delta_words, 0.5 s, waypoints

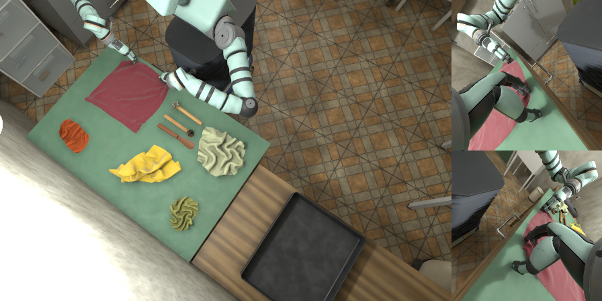R -468 1234 764, 0 100 0, 82 0 -58, 48, tips 13 12 103, 18 73 104, 5 72 104. L -262 1233 622, 0 100 0, 82 0 -57, 40, tips 13 -14 104, 18 -64 105, 4 -69 104. Base. Camera 1245, -1 97 25, 100 1 0

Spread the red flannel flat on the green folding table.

R left 5 up 22 near 1 tipaway 0 close 8t500500501i500492502m499493501 L right 1 up 27 near 5 tipaway 0 close 4t500499500i499500501m499506501 B500500500
